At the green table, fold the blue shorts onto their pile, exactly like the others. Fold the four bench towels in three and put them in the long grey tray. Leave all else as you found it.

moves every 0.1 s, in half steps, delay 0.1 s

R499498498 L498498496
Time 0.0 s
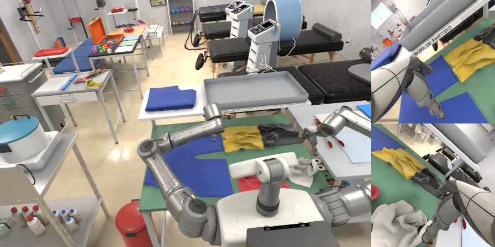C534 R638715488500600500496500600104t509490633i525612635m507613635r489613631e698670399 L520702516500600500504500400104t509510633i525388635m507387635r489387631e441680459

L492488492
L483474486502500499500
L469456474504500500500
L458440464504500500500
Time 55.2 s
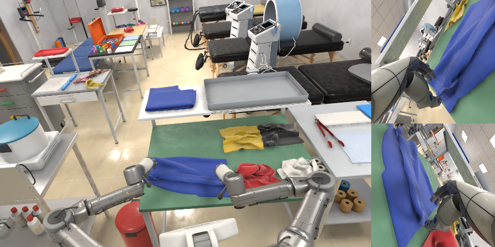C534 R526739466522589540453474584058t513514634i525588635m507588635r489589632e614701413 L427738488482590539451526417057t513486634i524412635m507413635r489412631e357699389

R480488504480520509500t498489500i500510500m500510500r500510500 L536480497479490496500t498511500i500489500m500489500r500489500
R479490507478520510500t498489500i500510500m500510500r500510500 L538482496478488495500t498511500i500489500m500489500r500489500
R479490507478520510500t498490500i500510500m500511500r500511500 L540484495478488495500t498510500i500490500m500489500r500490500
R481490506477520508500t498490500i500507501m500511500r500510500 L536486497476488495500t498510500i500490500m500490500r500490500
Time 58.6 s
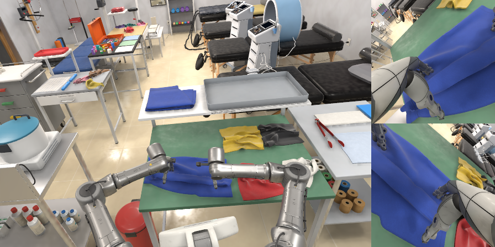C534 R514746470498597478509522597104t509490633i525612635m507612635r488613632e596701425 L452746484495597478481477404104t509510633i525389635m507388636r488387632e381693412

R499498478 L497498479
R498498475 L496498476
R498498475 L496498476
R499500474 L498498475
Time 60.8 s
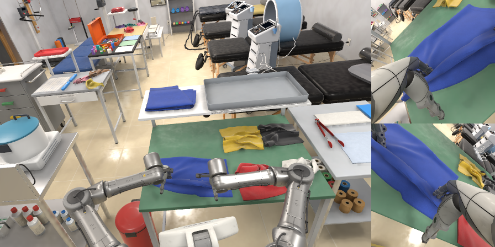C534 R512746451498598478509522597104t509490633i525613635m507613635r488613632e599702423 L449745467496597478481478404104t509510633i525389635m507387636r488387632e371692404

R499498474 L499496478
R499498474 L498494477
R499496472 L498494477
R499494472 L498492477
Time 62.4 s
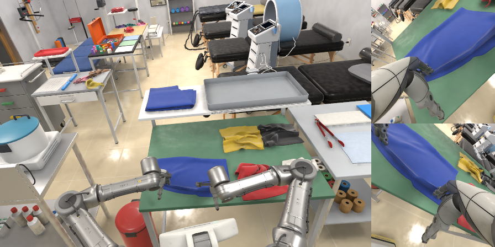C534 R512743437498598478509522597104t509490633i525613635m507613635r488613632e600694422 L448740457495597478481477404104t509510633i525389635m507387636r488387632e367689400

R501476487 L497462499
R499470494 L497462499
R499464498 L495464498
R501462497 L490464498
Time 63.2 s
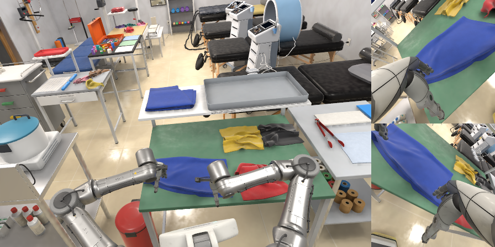C534 R512732435498598478509522597104t509490633i525613635m507613635r488613632e600687421 L446728457496597478481478404104t509510633i525389635m507387636r488387632e366683397

hold
hold
B503500500
B510502500
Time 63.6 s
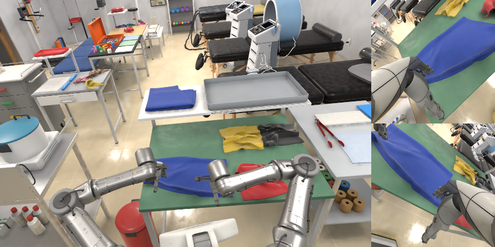C534 R512731435498598478509522597104t509490633i525613635m507613635r488613632e600686422 L445727457495597478481478404104t509510633i525389635m507387636r488387632e366683398

B521503500
B532505500
B542506500
B548508499
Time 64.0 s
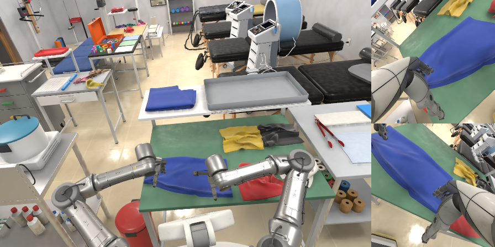C534 R509731448498597478509522597104t509490633i525613635m507613635r488613632e597687434 L443728470495597478481477404104t509510633i525389635m507387636r488387632e364683410

R501498497 B552508499
B552508500
B551508500
B547507500
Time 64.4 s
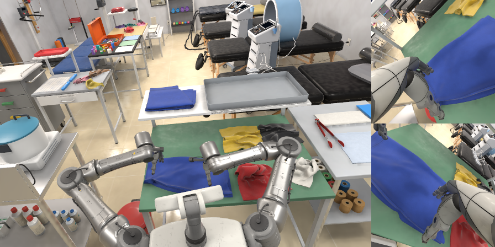C534 R505731470498597478509522597104t509490633i525613635m507613635r488613632e593686456 L439728491495597478481477404104t509510633i525389635m507387636r488387632e360683432

B539506500
B530505500
B520503499
hold
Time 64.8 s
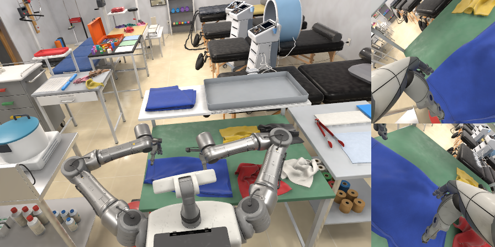C534 R503731483498597478509522597104t509490633i525613635m507613635r488613632e591686469 L436728505496597478481477405104t509510633i525389635m507387636r488387632e357683445

hold
hold
hold
hold
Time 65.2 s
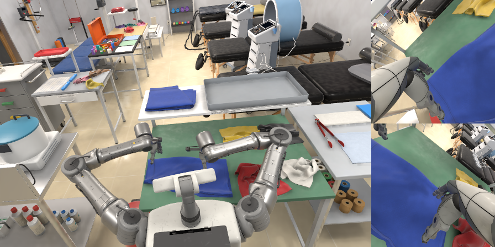C534 R503731483498598478509522597104t509490633i525613635m507613635r488613632e591686469 L436727505495597478481478404104t509510633i525389635m507387636r488387632e357683446

hold
hold
hold
R493500499 L492498497505506498500t501494501i500501500m500503500r500503500
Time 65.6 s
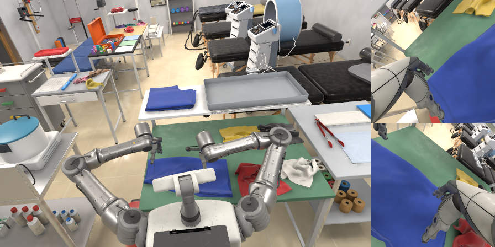C534 R503731483498597478509522597104t509490633i525613635m507613635r488613632e591686469 L436727505495597478481477404104t509510633i525389635m507387636r488387632e357683446

R483500501502498499500 L480498496511512495500t502490501i500505500m500507500r500507500
R471502504504496500500e476490511 L471498493516518491500t502488501i500507500m500510500r500509500
R465502505504496500500e472476510 L463500490519524489500t502489500i501505499m500510500r500510500
R463502506504496500500e471484513 L458500490521526488500t502490500m500510500r500510500
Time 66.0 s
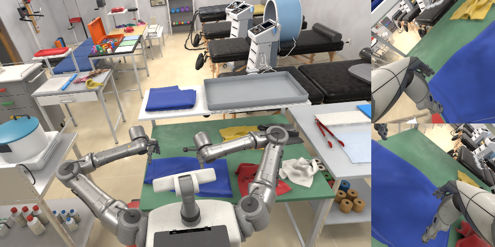C534 R498732484499598480507520598104t509490633i525613635m507613635r488613632e586684471 L431728505498599489468489406082t511497634i525399637m507398636r489397632e349685437

R462502504504494500500 L459498492523526488500t502490500i500504499m500510500r500510500
R463506506504494500500 L461500491523526488500t502490500i500507499m500511500r500510500
R464504507505496502500 L464500492521526488500t502490500i500509500m500511500r500511500
R466504507505496502500 L465502491521528488500t502490500i500510500m500511500r500511500
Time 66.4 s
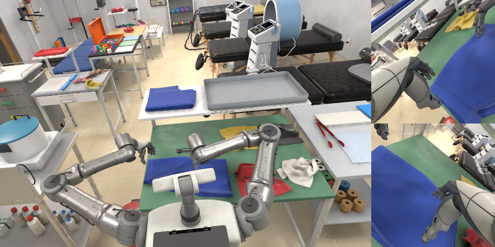C534 R489733486500598482504518598104t509490633i525613635m507613635r488613632e578684475 L423728504506600505450507414058t513484634i525407635m507412636r489411632e340687421

R466504507504496500500 L465502491523526488500t501491500i500510500m500510500r500511500
R466506507504496500500 L465502491523526488500t500498500i500511500m500506500r500505500
R468506506506496499500 L468502492520526487500t500498500i500505500m500504500r500504500
R468506506505496502500 L469504494518526481500i500505500
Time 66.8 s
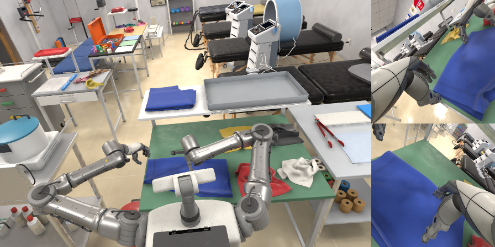C534 R482735488501599486501514599104t509490633i525613635m507613635r488613632e571685478 L416728503517597519435526428041t514477634i525419636m507422636r489421632e335686407

R466504507505496502500 L467506495514524478500i500502500
R468506508504496500500 L467508495514522476500t500492499i500506499m500504499
R468506508504496500500 L470512496514524476500t500501500i500501500m500501500
R468506508505496502500 L472514495514524478500t500501500i500501500
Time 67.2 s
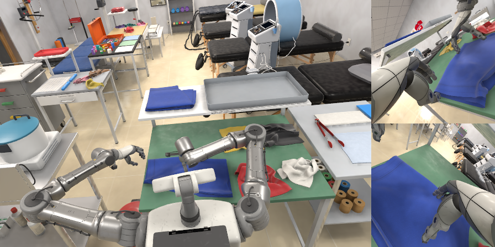C534 R474736490501599489498511599104t509490633i525613635m507613635r488613632e564687480 L409730503537590525430544444032t515473634i525424635m507425635r489422632e333687400

R469506509505496502500 L474514496514526478500
R468506508504494500500 L476514495514526476500m500499500e492578512
R468508508504496500500 L476518495514526476500e494598511
R468508508505496502500e483508506 L475522494515526476500e500610515
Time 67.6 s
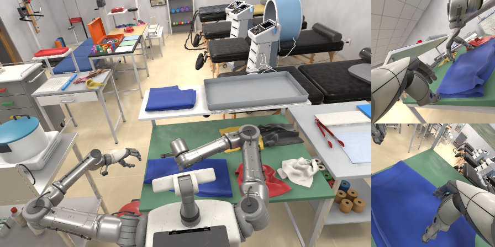C534 R467738492501600492494508600104t509490633i525613635m507613635r488613632e558688481 L404733502555579526431561462036t514475634i525423635m507423636r489422632e332701400

R471506509505496502500 L478522495514526476500e506616519
R476504506504496500500 L483518497511522480500e512600521
R485504505 L489516496507516486500e513574518
R494504501 L498510496504510494500
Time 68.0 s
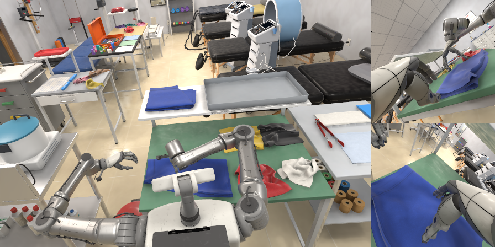C534 R462739494501600495492506600104t509490633i525613635m507613635r488613632e553688482 L400737502570568524436574478036t514475634i525423635m507423636r489422632e333720403

hold
hold
hold
L501498497
hold
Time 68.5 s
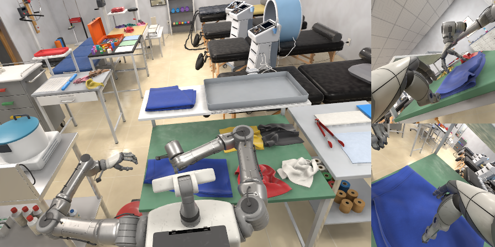C534 R461740494501600495492505600104t509490633i525613635m507613635r488613632e553689482 L400737502571567523436574480036t514475634i525423635m507423636r489422632e334721403

R502498499
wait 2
R492500501 L501506497501502493500
R480504504503498501500 L501514497503506488500e513554510
R467506508 L502524499504510480500e524582520
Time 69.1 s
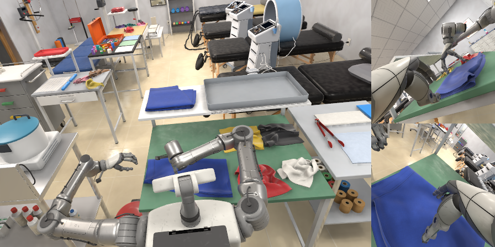C534 R459740495500600495491505599104t509490633i525613635m507613635r488613632e551689482 L400739501574564522439577482036t514475634i525423635m507423636r489422632e335726404

R461508511503496501500 L504530498505514476500e536598526
R459510512504496500500 L506532499504516474500e543598529
R463510510505496502500 L508530499506516473500e550594533
R470508507505496502500 L509528500506514473500e554588533
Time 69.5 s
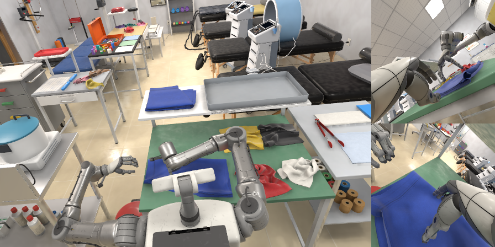C534 R450742498501600497489503599104t509490633i525613635m507613635r488613632e543690483 L401745501586548516453588491036t514475634i525423635m507423636r489422632e343746409

R476508506 L511526500504514474500e559582535
R484510503503498501500 L513520501505514476500e559570535
R489512500503498501500 L515518500504514479500e557558534
R493512503 L518514501502510484500e548546529
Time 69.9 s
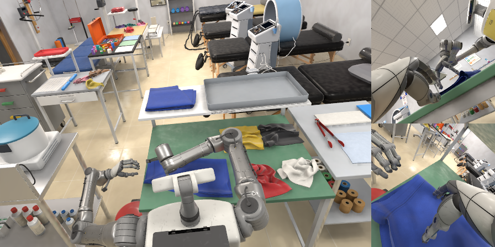C534 R446745499500600499487501599104t509490633i525613635m507613635r488613632e539692483 L404749501595531508469595497036t514475634i525423635m507423636r489422632e354761415

R495510502 L522512501501508488500e539534524
R497512499 L525510502500508491500e540532521
R499512498 L527508501500506491500e545534522
R500510500 L524504500501506493500e540528517
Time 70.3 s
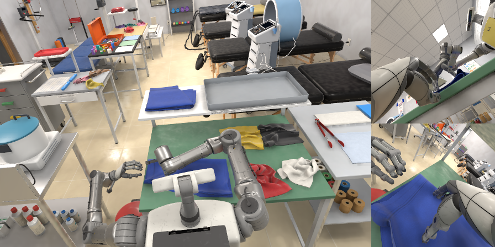C534 R445748500500600500487500599104t509490633i525613635m507613635r488613632e538694483 L408751502597523503477597499036t514475634i525423635m507423636r489422632e363769419

R500506500 L520502500500504496500e530520513
hold
L505498498
hold
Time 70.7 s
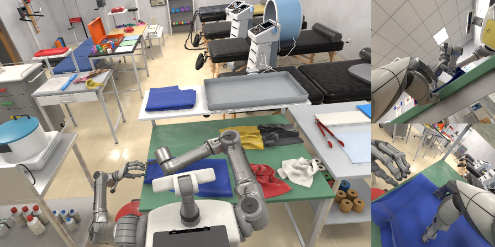C534 R445749500500600500487500599104t509490633i525613635m507613635r488613632e538695483 L411752502598521502479598500036t514475634i525423635m507423636r489422632e367771420

hold
R504504498503500501500
R503508497
R501510497503500501500
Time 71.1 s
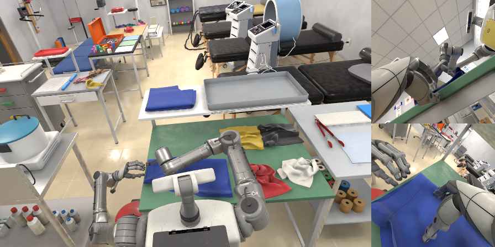C534 R445750500500600501487499599104t509490633i525613635m507613635r488613632e538695483 L411752502598521502479598500036t514475634i525423635m507423636r489422632e367772420

R501508497
hold
R502502499502500499500
hold
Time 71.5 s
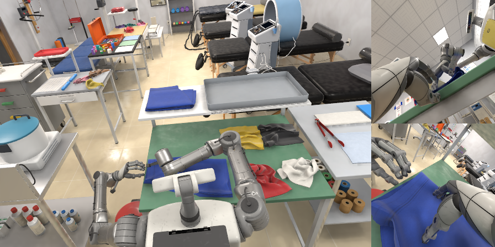C534 R445751500500600502487498599104t509489633i525613635m507613635r488613632e538696483 L411752502598521502479598500036t514475634i525423635m507423636r489422632e367771420

R501502497
hold
R499502498
R495502498
R488502497
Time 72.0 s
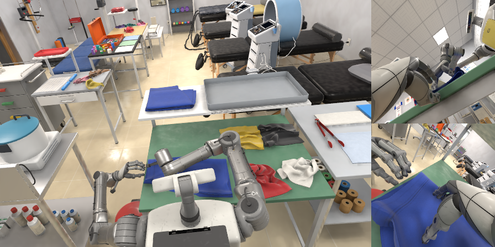C534 R444751500500600502487498599104t509489633i525613635m506612635r488613632e537696483 L411752502598521502479598500036t514475634i525423635m507423636r489422632e367771420

R481502497m500501500
R477502497t500502501
R477502497
R477502497
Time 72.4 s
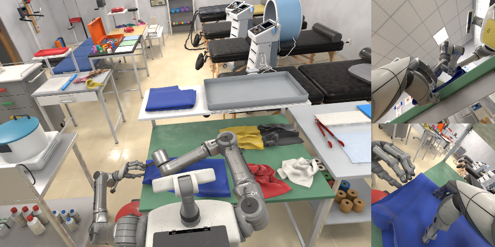C534 R440751500500600502487498599104t509489633i525613635m506613635r488613632e533696483 L411752502598521502479598500036t514475634i525423635m507423636r489422632e367771420

R479502496t500503501
R479502496
R477502497
R479502498m501500500
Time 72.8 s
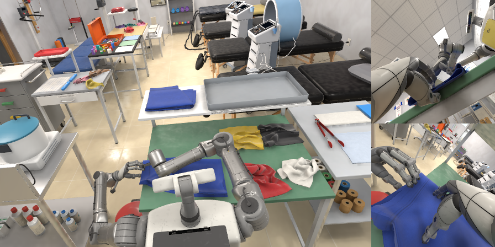C534 R435751500500600502487498599104t509490633i525613635m506613635r488613632e528697482 L411752502598521502479598500036t514475634i525423635m507423636r489422632e367771420

R486502498
R492502497m501499500
hold
hold
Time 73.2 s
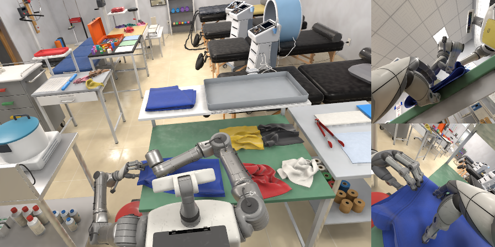C534 R433751500500600502486498599104t509489633i525613635m507613635r488613632e526697482 L411752502598521502479598500036t514475634i525423635m507423636r489422632e367771420

hold
Rt500503501 Lt500498500i500503500m500504500r500504500
Lt501496500i500505500m500505500r500506500
Li500505500m500505500r500506500
Lt501496500i500505500m500506500r500506500
Li500505500m500505500r500506500
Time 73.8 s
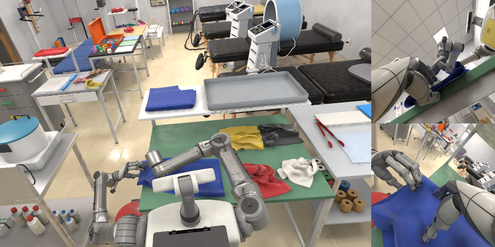C534 R433751500500600502486498599104t509490633i525613635m507613635r488613632e526697482 L411752502598521502479598500027t515471634i525429635m507429636r489429632e367771420

Lt500497500i500505500m500506500r500506500
Lt501497500i500505500m500506500r500506499
Lt501496500i500505500m500506500r500506499
Lt501496500i500505500m500506500r500506500
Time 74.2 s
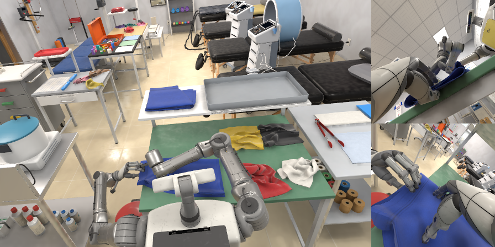C534 R433751500500600502486498599104t509490633i525613635m507613635r488613632e526697482 L411752502598521502479598500017t515469634i525435636m507437636r489437631e366771420

Lt501495500i500506500m500506500
Lt501495500i500506500m500506500r500505500
Lt501494500i500506500m500506500r500506500
Lt501493499i500506499m500506499r500506500
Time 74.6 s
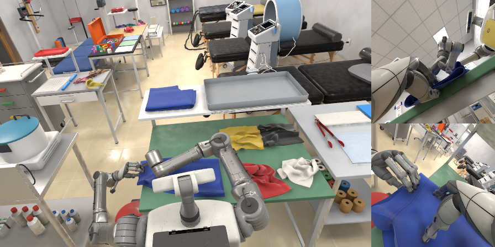C534 R433751500500600502486498599104t509490633i525613635m507613635r488613632e526697482 L411752502598521502479598500007t516466635i525442636m507444636r489443631e366771420

Rm500499501 Lt501492500i500506499
Lt501491500
Lt501490498i498504499m499505498
Lt503474491i496513495m499509496
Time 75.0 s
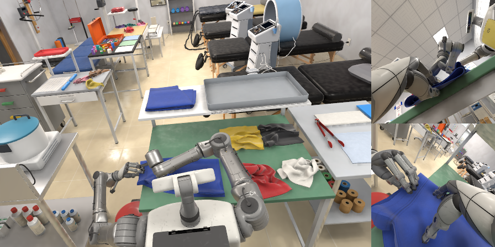C534 R433751500500600502486498599104t509490633i525613635m506613636r488613632e526697482 L410752502598521502479598500003t516465636i526446636m507445637r489447632e366771420

Lt505461483i494520491m499513493
Lt506457479i494522489m499514492
Rt500503501 Lt506457479
Rm501499500 Lt506458479
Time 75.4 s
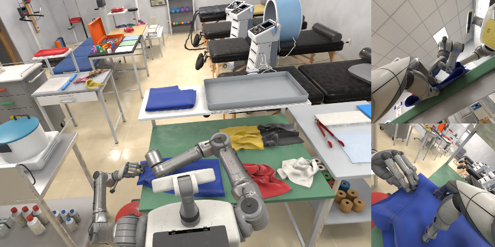C534 R433751500500600502486498599104t509490633i525613635m506613636r488613632e526697482 L411752502598521502479598500000t516463636i525448635m506446637r489448632e366771420

Lt506459480
Lt506459480r500501500
R502492499m500499500 Lt505459480
R505472498501500502500 L505496498t506459480e511506506
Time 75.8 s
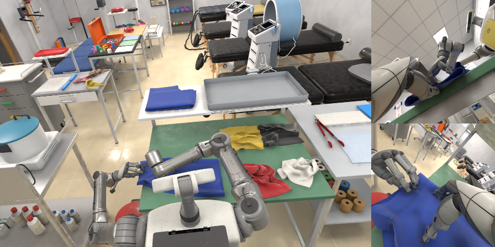C534 R433750500500600502486498599104t509491633i525613635m507613636r488613632e526697482 L411752502598521502479598500000t516462635i525447635m504447636r489448632e366771420

R514452496503500501500 L505494498501500502500t505459480e513508505
R526442495503498501500t500499500 L507488497501500506500t505459480e509504505
R542444492503496501500t500498499m500501500 L509484496499500513500t505459480e498496505
R562452492504496500500e558470503 L510478498499500518500t505459480
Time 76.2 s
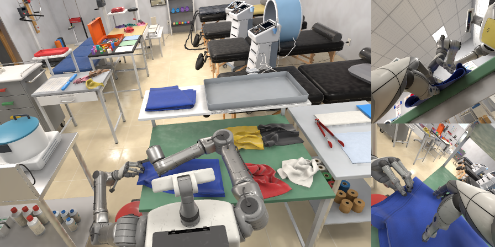C534 R438740499499600504485496599104t509491633i525613635m507612636r488613632e532690482 L411750502596526502474597500000t516462635i525447635m504447636r489449632e367772420

R580462493504494500500t500499500e580474502 L512476497500500520500t505459480
R593470493503494501500 L512474497499500522500t505459480
R603474496502494499500 L510472498500500524500t505459480
R607476494502494499500 L510472498500500524500t505459480
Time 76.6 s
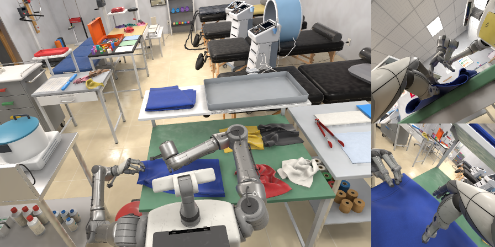C534 R457733498498600507481493598104t509490633i525613635m507613636r488613632e552686482 L413746501591541501459591499000t516462635i525447635m504447636r489449632e362767421

R607478494502494499500 L510472498501500522500t505459480
R601478496502496499500e607490474 L511472500501500522500t505459480
R598478498502496499500e602488468 L514472498500500524500t505459480
R595476497502494499500e601490461 L516470497501500526500t505459480
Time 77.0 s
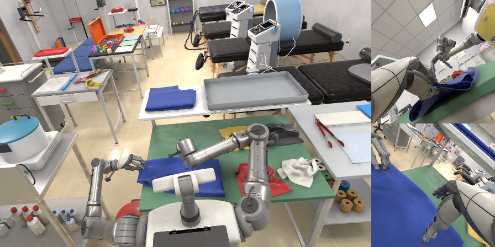C534 R478729497497600509477490597104t509490633i525613635m507613636r488613632e575685476 L415741501583556501444583499000t516462635i525447635m504448636r489449632e358760423

R592476496502494499500e599492456 L519470498501498526500t505459480
R592480496502496499500e596496451 L522470499500498524500t505459480
R593480498503496501500e597498442 L523468498500500524500t505459480
R593480498503496501500e593494434 L526466499500500524500t505459480
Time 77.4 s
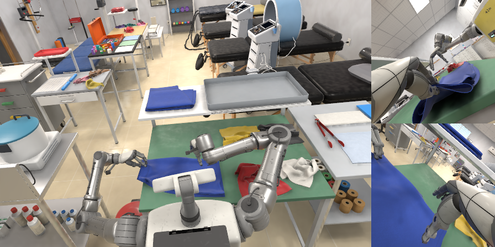C534 R497724497497599511473488596104t509490633i525613635m507613636r488613632e596683465 L418736502571570501430571499000t516462635i525447635m504448636r489449632e353751426

R585482499502496499500 L526470499500500524500t505459480
R569486498e562518453 L523474498500500520500t505459480
R552488499500498500500e536590486 L519480498500500515500t505459480
R548490500503496501500e518650505 L517480499501498513500t505459480
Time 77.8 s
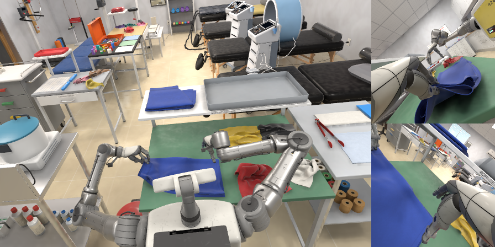C534 R512721497496599513471487595104t509490633i525613635m507613636r488613632e609690456 L423731501560580500420560499000t516462635i525447635m504448636r489449632e352744430

R551494501e501654508 L518482501501498513500t505459480
R550494500e499614498 L517480499501500513500t505459480e498472516
R534496498e497562497 L510486498t505459480
Re496522500 Lt505459480
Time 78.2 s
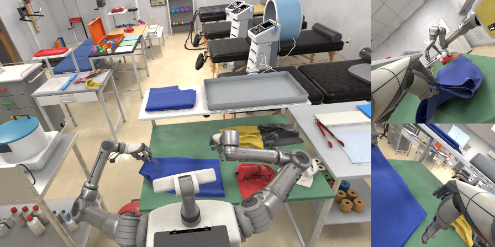C534 R522719497495599514470486594104t509490633i525613635m507613636r488613632e611713455 L426728502553585501415553499000t516462635i525447635m504448636r489449632e351738432

L501502497500500500500t505459480
L499500498t505459480
Lt505459480
Lt505459480
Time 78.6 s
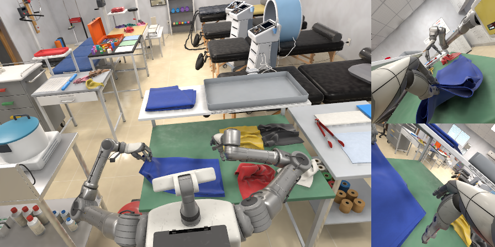C534 R522720497496599513470486594104t509490633i525613635m507613636r488613632e611714455 L425728502553585501415553499000t516462635i525447635m504448636r489449632e351738432

Lt505459480
R498498496e492518508 Lt505459480
Lt505459480
Lt505459480
R502496499 Lt505459480
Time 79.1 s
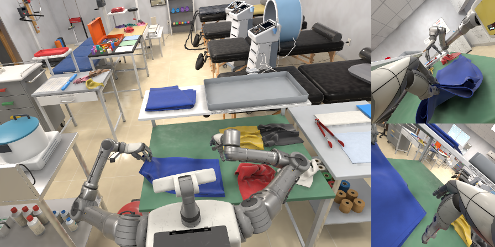C534 R521720497496599513470486594104t509490633i525613635m507613636r489613632e609716456 L425728502553585501415553499000t516462635i525447635m504448636r489449632e351739432

Lt505459480
Lt505459480
Lt505459480
Lt505459480
Lt505459480
Lt505459480
R502498499 L504496498501500502500t505459480
R506500508500502500500 L513486499501500506500t505459480
